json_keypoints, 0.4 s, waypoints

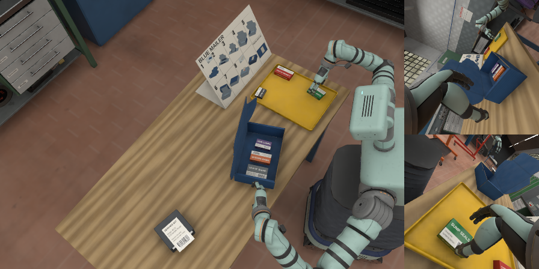R 338 -377 54, 0 0 -100, 53 85 0, 62, tips 12 2 104, 18 77 105, 3 77 105. L 529 259 184, 35 -31 -89, -10 93 -36, 60, tips 13 -3 105, 18 -76 105, 3 -76 105. Base. Camera 497 679 1423, 20 -45 -87, -96 -25 -10
{"right": {"points": [337.5, -377.4, 174.3, 316.0, -412.2, 54.3, 359.2, -342.3, 54.4], "thumb": [12.1, 2.3, 104.3], "index": [18.1, 77.1, 105.4], "middle": [3.1, 76.9, 105.1]}, "left": {"points": [487.5, 296.8, 289.9, 525.1, 296.3, 169.2, 532.7, 222.3, 198.2], "thumb": [12.9, -3.2, 104.6], "index": [18.1, -76.0, 105.3], "middle": [3.2, -75.5, 105.3]}, "base": [0.0, 0.0, 0.000]}

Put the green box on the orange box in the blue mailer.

{"right": {"points": [337.4, -376.2, 137.3, 315.2, -411.9, 17.3, 360.0, -340.3, 17.4], "thumb": [12.2, 0.9, 104.2], "index": [18.2, 78.1, 105.3], "middle": [3.1, 77.9, 105.0]}, "left": {"points": [487.6, 296.9, 289.9, 525.2, 296.7, 169.0, 532.9, 222.1, 198.4], "thumb": [12.1, -3.5, 104.5], "index": [18.1, -75.6, 105.3], "middle": [3.2, -75.8, 105.3]}}
